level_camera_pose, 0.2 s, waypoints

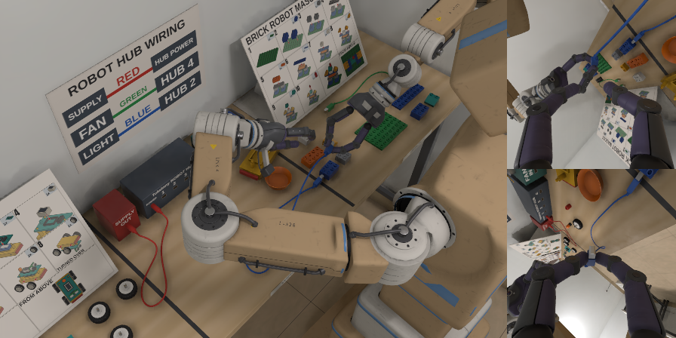R 182 975 841, -66 65 -38, 75 57 -34, 5, tips 0 -11 145, 0 11 146. L 103 913 802, 72 57 39, -67 71 20, 32, tips 0 24 146, 0 -24 147. Base. Camera 1152, 0 78 62, 100 1 0
R546744460434565462575557466005t500500500i500500500 L526728450572557539433571520032t500500500i500500500 B500500500

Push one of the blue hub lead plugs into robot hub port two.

R545740461428559462568570479000t500523487i500466479 L530730454573556539433572520032
